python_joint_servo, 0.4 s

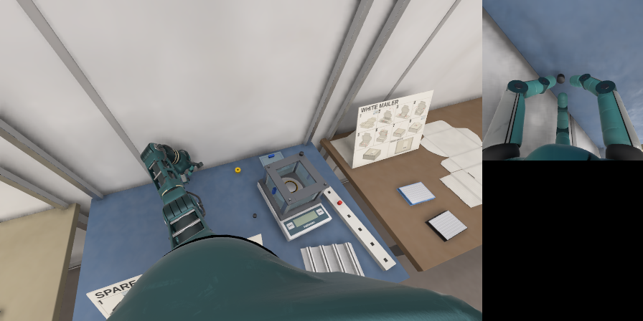R joints -16 40 53 -39 -84 -103, 606 83 41, 0 0 -100, -50 86 0, 28, tips 0 -22 152, 19 11 152, -19 11 152. Torso joints 746. Base. Camera 100 -22 781, 56 -18 -81, -30 -95 0
arm.servo_j([-0.286, 0.702, 0.925, -0.679, -1.458, -1.792])
arm.gripper.move(0.028)
arm.move_thumb(0.000, -0.022, 0.152)
arm.move_index(0.019, 0.011, 0.152)
arm.move_middle(-0.019, 0.011, 0.152)
torso.move(0.746)
base.move(0.000, 0.000, 0.000)

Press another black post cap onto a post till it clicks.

arm.servo_j([-0.282, 0.728, 0.805, -0.688, -1.382, -1.735])
arm.move_thumb(0.000, -0.021, 0.152)
arm.move_middle(-0.020, 0.012, 0.152)
